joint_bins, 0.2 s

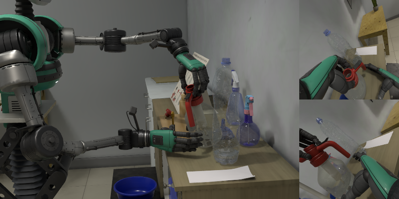R joints 14 19 -49 88 106 53 10, 555 -72 933, 87 50 0, 50 -87 1, 96, tips 15 -33 109, 21 127 110, 4 127 111, -13 128 108, -29 121 89. L joints 87 17 -81 73 82 -57 3, 571 -71 1072, 0 -2 -100, -60 80 -2, 34, tips 13 -23 124, 22 -69 125, 6 -75 126, -13 -69 121, -28 -67 109. Torso joints 339. Base. Camera 363 -1371 1331, 5 98 -21, 100 -6 -5

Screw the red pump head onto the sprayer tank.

128 128 128 127 128 128 129 255 128 128 128 128 128 128 128 128 128 128 128 128 128 128 128 130 128 125 129 129 130 130 49 129 128 128 128 129 128 127 129 128 128 128 128 128 128 128 129 128 128 128
